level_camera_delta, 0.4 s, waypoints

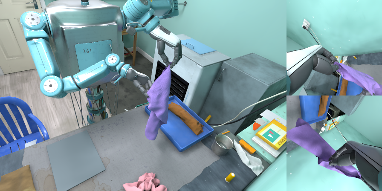R 61 443 544, 36 19 -91, 91 11 39, 0, tips 16 43 126, 23 50 126, 7 48 126. L 124 287 541, 20 98 -5, -95 21 25, 0, tips 15 -45 122, 23 -55 125, 4 -54 125. Base. Camera 814, 6 64 77, 100 -9 0

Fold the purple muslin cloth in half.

R475479492529515500501t502528488i496481491m498490494 L510513510500526500501t503484493i497513495m500506497
